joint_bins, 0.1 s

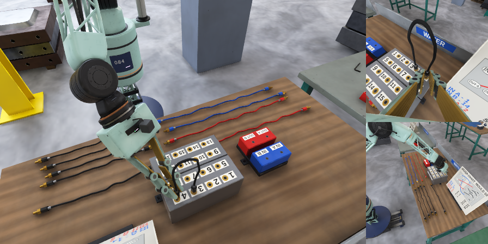R joints 9 51 84 59 26 -89, 1092 -48 165, 53 29 -80, 49 -87 1, 14. Torso joints 153. Base. Camera 1355 -116 721, -63 26 -73, 41 91 -3

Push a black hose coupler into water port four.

128 129 128 129 128 127 0 128 128 128 128
